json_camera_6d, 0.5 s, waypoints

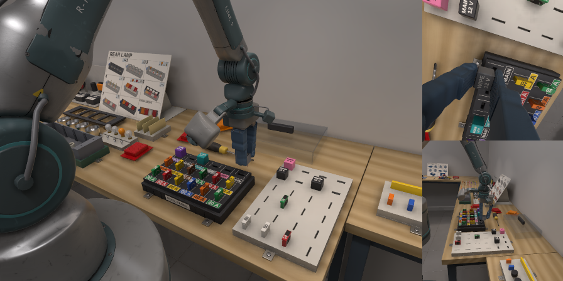R 85 52 776, 8 89 46, -58 42 -70, 25. Base. Camera 504, -9 -87 -49
{"arm": {"position": [0.085, 0.052, 0.776], "rotation": [0.813, 0.204, -0.546, -0.577, 0.416, -0.703], "gripper": 0.025}, "base": [0.000, 0.000, 0.000]}

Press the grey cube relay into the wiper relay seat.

{"arm": {"position": [0.004, 0.051, 0.816], "rotation": [0.814, 0.220, -0.537, -0.577, 0.406, -0.709], "gripper": 0.000}, "base": [0.000, 0.000, 0.000]}
